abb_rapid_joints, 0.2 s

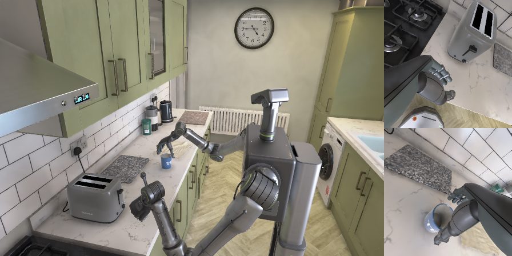R joints 30 38 105 26 -97 28, 682 -448 1014, -1 -1 -100, 97 -26 0, 110, tips 18 -9 148, 25 119 149, 5 120 149, -15 121 145, -33 120 124. L joints 29 13 126 37 -116 89, 584 136 1056, 0 -79 -61, -74 -41 53, 25, tips 18 -35 148, 25 -77 149, 5 -77 149, -15 -77 144, -33 -80 130. Torso joints 796. Camera 172 999 1828, 20 -91 -37, -97 -22 2
T_ROB_R: MoveAbsJ [29.8,38.3,104.7,26.0,-97.5,27.7], vmax, fine, tool0;
T_ROB_R: g_MoveTo 110.5;
T_ROB_R: Set_thumb [17.8,-8.7,148.1];
T_ROB_R: Set_index [25.3,119.4,148.7];
T_ROB_R: Set_middle [4.6,119.8,149.0];
T_ROB_R: Set_ring [-15.0,120.7,145.2];
T_ROB_R: Set_little [-33.0,119.7,124.1];
T_ROB_L: MoveAbsJ [29.1,13.0,126.2,37.1,-115.6,88.6], vmax, fine, tool0;
T_ROB_L: g_MoveTo 24.7;
T_ROB_L: Set_thumb [18.2,-34.6,148.0];
T_ROB_L: Set_index [25.0,-76.8,149.0];
T_ROB_L: Set_middle [5.1,-77.2,149.0];
T_ROB_L: Set_ring [-15.2,-77.2,144.4];
T_ROB_L: Set_little [-32.7,-79.6,129.9];
Set_torso [795.5];

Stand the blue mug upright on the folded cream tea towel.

T_ROB_R: MoveAbsJ [27.3,36.4,103.3,23.6,-93.8,26.5], vmax, fine, tool0;
T_ROB_R: g_MoveTo 106.7;
T_ROB_R: Set_thumb [17.8,-6.7,148.1];
T_ROB_R: Set_index [25.3,116.4,149.7];
T_ROB_R: Set_middle [4.6,118.9,149.0];
T_ROB_R: Set_ring [-15.0,116.8,145.2];
T_ROB_R: Set_little [-33.0,118.7,125.1];
T_ROB_L: Set_thumb [17.9,-34.1,147.7];
T_ROB_L: Set_index [25.0,-76.7,148.9];
T_ROB_L: Set_middle [5.2,-77.3,149.1];
T_ROB_L: Set_little [-32.8,-79.5,130.0];
